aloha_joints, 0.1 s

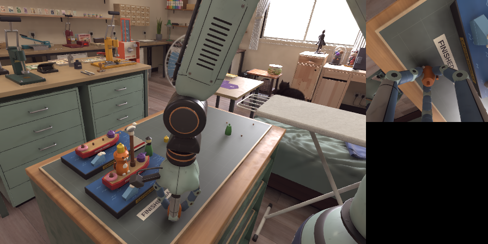R joints -18 28 132 -12 13 87, 346 113 34, 6 0 -100, 54 -84 3, 25, tips 0 -18 145, 18 10 145, -19 11 146. Torso joints 313. Base. Camera 136 399 433, 52 -73 -44, -80 -60 6
[-0.318, 0.482, 2.309, -0.204, 0.221, 1.514, 0.17, 0.000, -0.018, 0.145, 0.018, 0.010, 0.145, -0.019, 0.011, 0.146, 0.313, 0.000, 0.000, 0.000]

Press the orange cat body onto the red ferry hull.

[-0.318, 0.482, 2.309, -0.203, 0.222, 1.514, 0.07, 0.000, 0.000, 0.135, -0.006, -0.002, 0.131, 0.006, -0.004, 0.130, 0.313, 0.000, 0.000, 0.000]
